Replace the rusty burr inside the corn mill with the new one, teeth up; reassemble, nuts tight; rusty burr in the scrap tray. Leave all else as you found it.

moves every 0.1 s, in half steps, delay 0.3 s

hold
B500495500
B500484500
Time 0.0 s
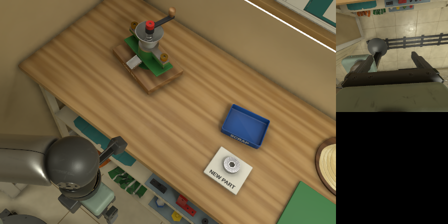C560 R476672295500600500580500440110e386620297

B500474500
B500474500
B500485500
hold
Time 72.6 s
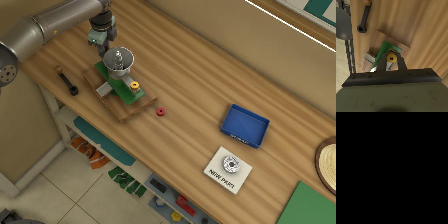C560 R466727439500600500501500600026e418653363

R500500500500470500500
hold
hold
R500500500500502500510
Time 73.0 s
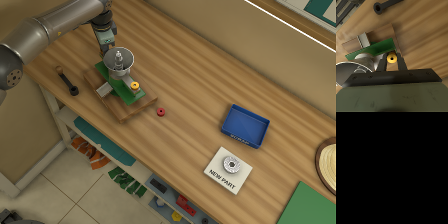C560 R466727439500600500458500591026e420652362

hold
R500500500500504500500
R500500500500538500500
R500500500500582500500
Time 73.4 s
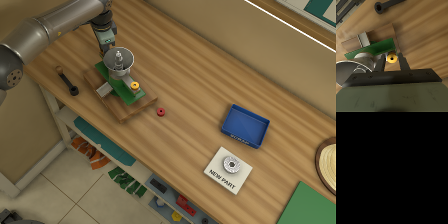C560 R466727439500600500458500591036e420652362

R500500500500604500500e480502512
R498500501500610500500
R498500501500610500500
R502500499500610500500
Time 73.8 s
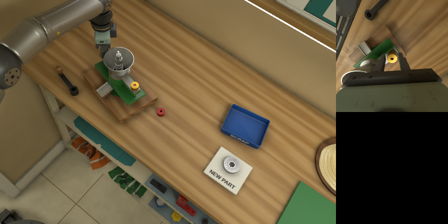C560 R466727439500600500508500600036e418653363

R502502499500612500500
R498502501500612500500
R500500500498612501500
R500500500498610501500
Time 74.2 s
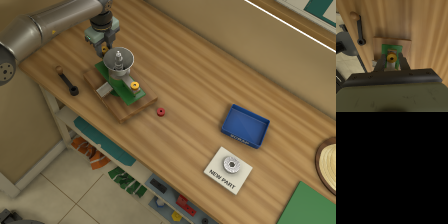C560 R466727439500600501580500560036e415653365

R500500500500610500500
R500498500500610500500
R500500500500610500500e482508511
R500502500500612500500
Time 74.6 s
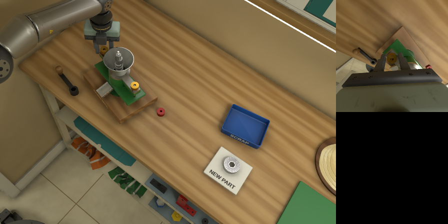C560 R466727439500600500595500470036e413654367

R498500501500612500500
R502500499500610500500
R502500499500610500500
R500500500500610500500
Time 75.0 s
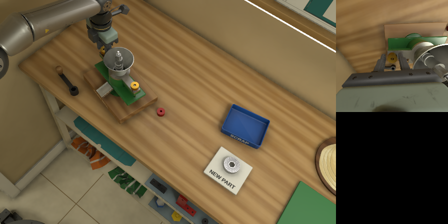C560 R466727439500600500550500413036e410656369

R500500500500612500500
R500500500500612500500
R500500500500610500500e486514510
R500500500500610500500
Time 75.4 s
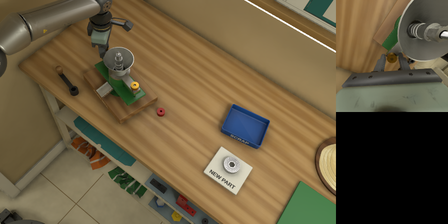C560 R466727439500600500458500409036e408657370

R498500501500610500500
R500500500500612500500
R500502500500612500500
R500500500500608500464
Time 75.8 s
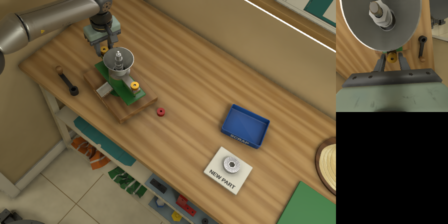C560 R466727439500600500408500461036e405659372

R500498500500572500500
R500498500500528500500
hold
hold
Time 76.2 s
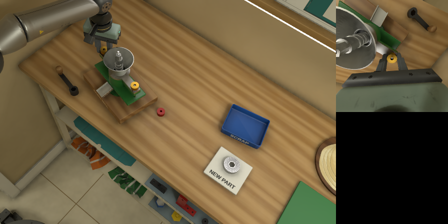C560 R466727439500600500406500534027e404661373

hold
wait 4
R500496500500452500500
R500496500500406500500
R500496500500390500500e503496497
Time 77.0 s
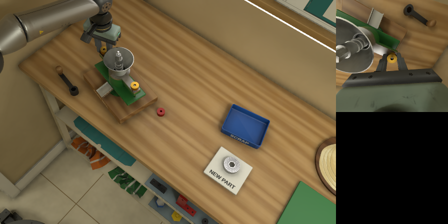C560 R466727439500600500406500534027e404661373

R500496500500390500500
R500496500500390500500
R500496500500390500500
R500496500500388500500
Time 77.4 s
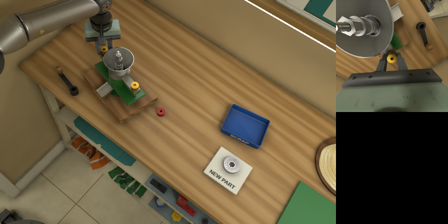C560 R466727439500600500409500459027e405660372

R500496500500388500500
R500496500500390500500
R500496500500390500500
R500496500500388500500
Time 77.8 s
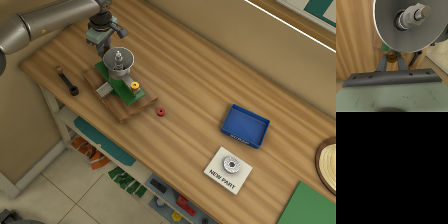C560 R466727439500600500470500405027e408657370

R500496500500388500500e507494494
R500496500500388500500
R500496500500390500500
R500496500500390500500
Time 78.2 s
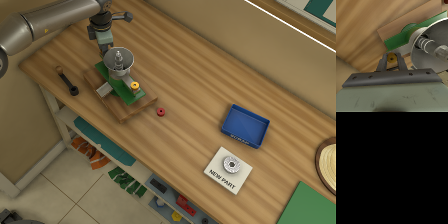C560 R466727439500600500552500414027e410656369

R500496500500388500500
R500496500500388500500
R500496500500390500500
R500496500500390500500e509496495
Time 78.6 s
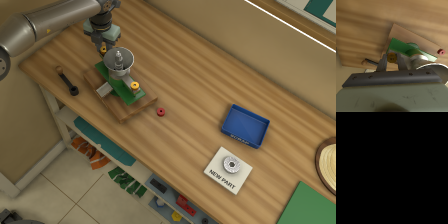C560 R466727439500600500598500482027e412654367

R500496500500390500500
R500498500500390500500
R500496500500388500500
R500496500500388500500
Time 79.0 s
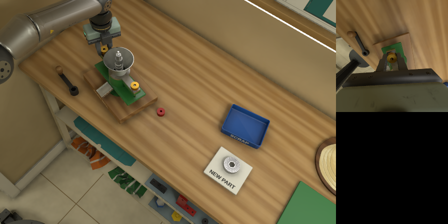C560 R466727439500600500572500569027e415653365

R498496501500390500500
R498496501500390500500
R500496500500396500500
R500496500500436500500e502500499
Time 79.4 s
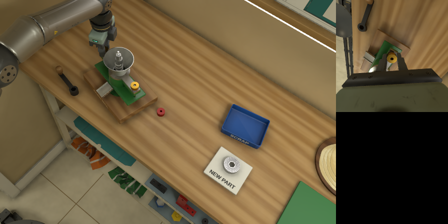C560 R466727439500600500506500600027e418652363

R500498500500478500500
hold
hold
R498498501500500500510
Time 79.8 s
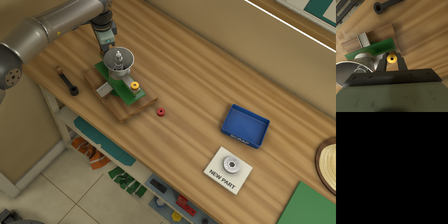C560 R466726439500600500458500591027e420652362

R500498500500500500509
hold
hold
R500500500500508500500
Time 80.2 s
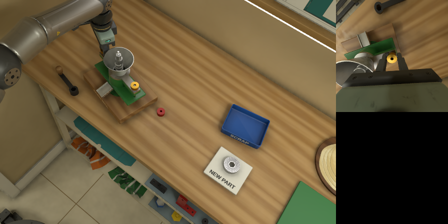C560 R466726439500600501458500591036e420652362

R500500500500548500500
R498500501500588500500
R498500501498608501500
R500500500500612500500
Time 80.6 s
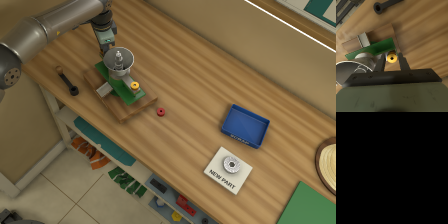C560 R466726439500600501472500596036e419652363

R502502499500610500500
R499500498500610500500
R500500500500612500500
R500500500500610500500
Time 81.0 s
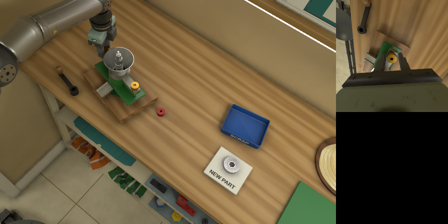C560 R466726439500600500552500586036e416653364

R500500500500610500500e484506511
R500500500500610500500
R498500501500612500500
R500500500500612500500
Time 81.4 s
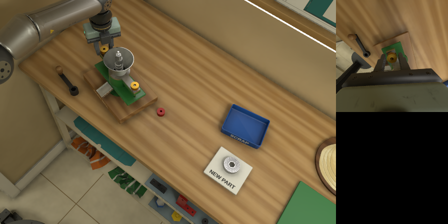C560 R466726439500600500598500518036e413653366

R500500500500610500500
R500500500500610500500
R500500500501610502500e486512510
R500500500501610502500
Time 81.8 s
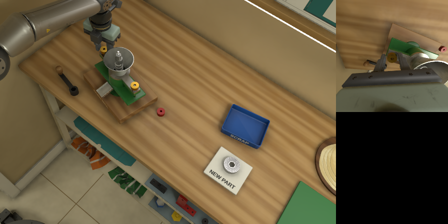C560 R466726439501600500579500438036e411655368

R500500500500610500500
R500500500500612500500
R500500500500612500500
R500500500500610500500
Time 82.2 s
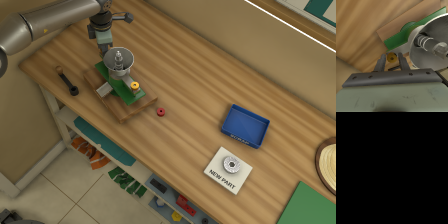C560 R466726439500600500495500400036e408657370

R500500500500610500500
R500500500500610500500
R500500500500612500500
R500500500500612500500e488514510
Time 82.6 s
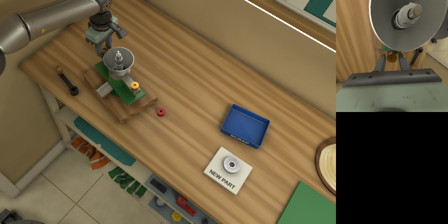C560 R466726439500600500429500429036e407658371

R500500500500610500500
R500502500500602500464
R502500499500564500500
hold
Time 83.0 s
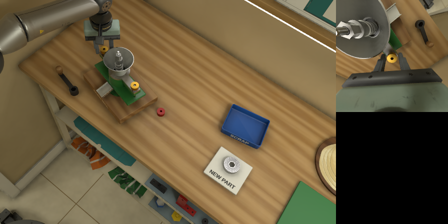C560 R466726439500600500400500506036e404661373

R500500500
R500500500500500500500
hold
hold
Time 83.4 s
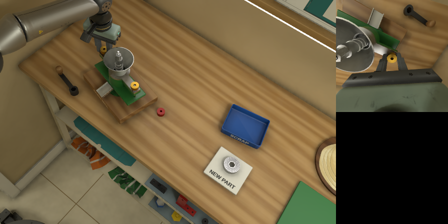C560 R466726439500600500406500534027e404661373

hold
hold
R500502500
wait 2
R500502500500454500500
R500502500500406500500
R500502500500390500500
R500502500500390500500
R500502500500390500500e505496496
R500502500500388500500
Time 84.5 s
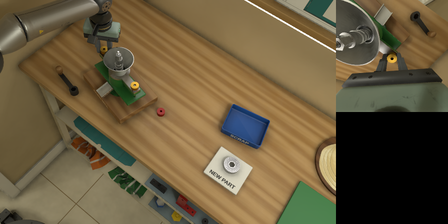C560 R466726439500600500401500490027e405659372

R500502500500388500500
R500500500500390500500
R500500500500390500500
R500500500500388500500
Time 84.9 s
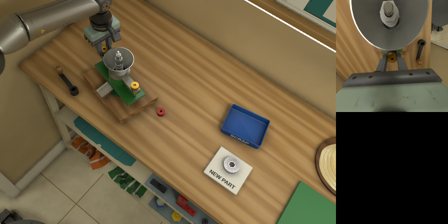C560 R466726439500600500442500419027e407658371

R500500500500388500500
R500500500500390500500e505494496
R500500500500390500500
R500500500500388500500
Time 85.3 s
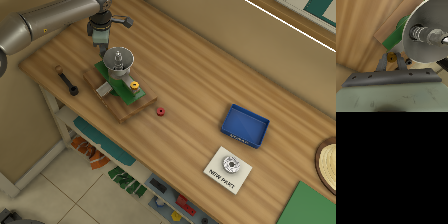C560 R466726439500600500533500405027e410656369

R500500500500388500500
R500500500500388500500
R500500500500390500500
R500500500500390500500
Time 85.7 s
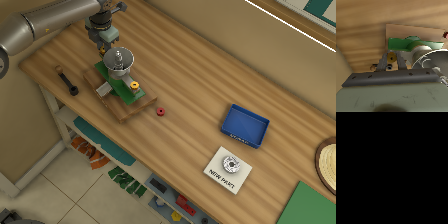C560 R466726439500600500592500462027e412654367

R500498500500390500500
R500498500500390500500e509498495
R500498500500388500500
R500498500500388500500
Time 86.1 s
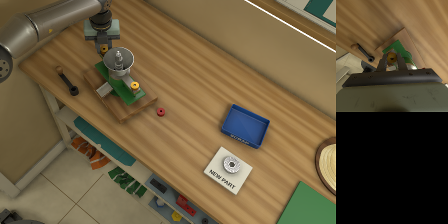C560 R466726439500600500590500544027e415653365

R500498500500390500500
R500498500500390500500
R500498500500388500500
R500498500500396500500
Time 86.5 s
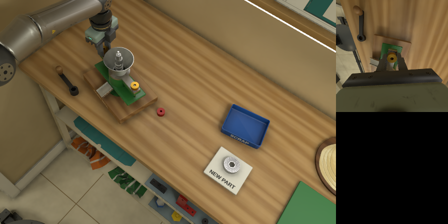C560 R466726439500600500537500593027e417652364

R500498500500436500500
R500500500500478500500
hold
hold
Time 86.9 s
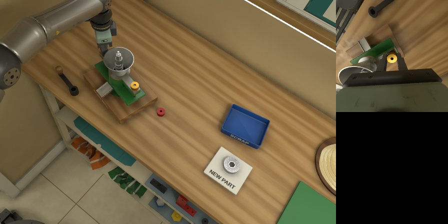C560 R466726439500600500461500592027e420652362

R500482500
R498466501500504500500
R491466505500520500500
R479484508500542500500e479494512
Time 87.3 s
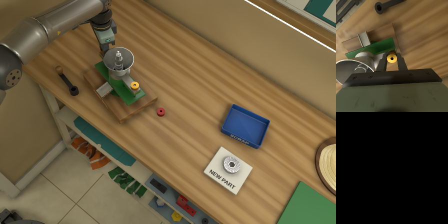C560 R466725439500600500458500591027e420651362

R466506514500570500500
R455524519500592500500
R454534521500600500500
R452538522500602500500
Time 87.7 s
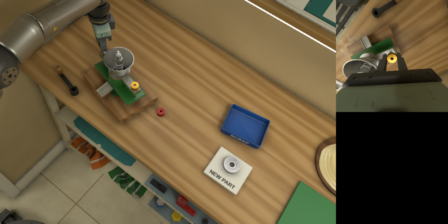C560 R463720440500600500480500598027e416650363

R452536520500604500500
R452536520500606500500
R452536522500606500500
R452536522501604502500
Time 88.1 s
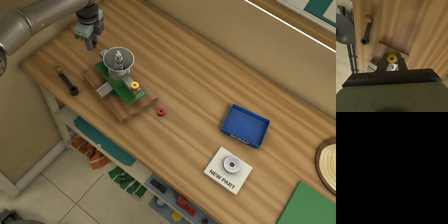C560 R453727445500600500553500585027e408652367

R453538519501604502500e458522522
R453540519500604500500
R452552520500602500500
R455566519500598500500
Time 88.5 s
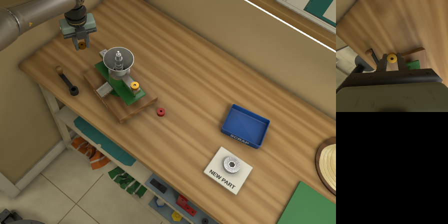C560 R442736449500600500598500521027e400656372

R468576513500572500500
R482574509500540500500
R493556504500518500500
R498536501
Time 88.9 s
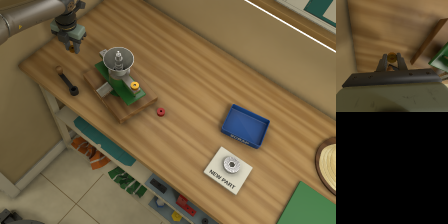C560 R432748453500600500586500449027e393664377

R500516500
R502506499500500500513
hold
hold
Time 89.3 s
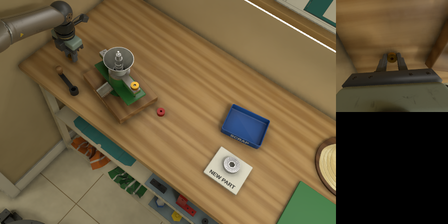C560 R431759454500600500579500439027e393669378

hold
hold
hold
R498474501
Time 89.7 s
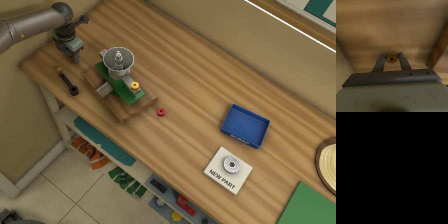C560 R431760454500600500579500439040e393670378

R498444501
R500418500
R502406499
R502398499500502500500
R505396495500508500500e496460485
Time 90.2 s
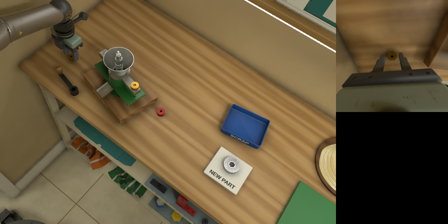C560 R431749454500600500579500439040e392664377

R515400487500520500500e498462484
R527406478500532500500
R545416467500550500500
R557430457500568500500
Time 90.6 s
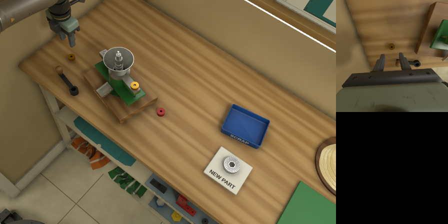C560 R432726453500600500574500433040e391654373

R565446449498580501500
R571458443498588501500
R578466439500594500500
R578470439500596500500
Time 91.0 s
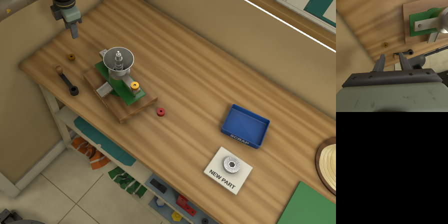C560 R442712445500600500542500409040e395646368

R578472439500596500500e520488488
R578474439500596500500e522494490
R576472439500594500500e528496490
R578472439500594500500
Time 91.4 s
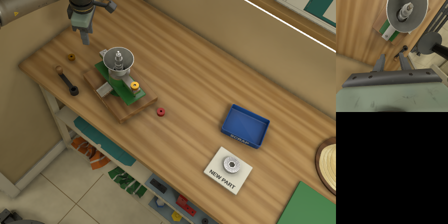C560 R459704432500600500472500404040e399641364

R579476440500596500500
R578484439500596500500
R575506442499590498500
R566530448500582500500
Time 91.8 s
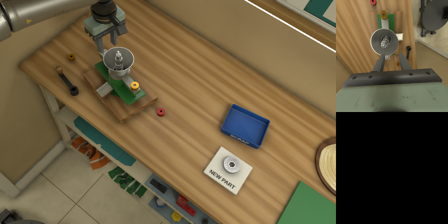C560 R478697416500600500410500455040e406641362

R548560464498560501500
R533580476498538501500e508534514
R513574488499520498500e497528519
R503554495
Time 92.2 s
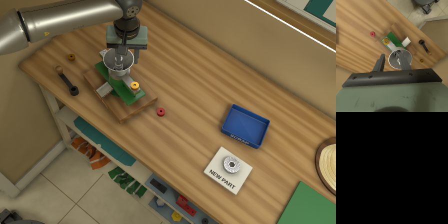C560 R491701406500600500400500510040e414644361

R500528500
R501512502
hold
hold
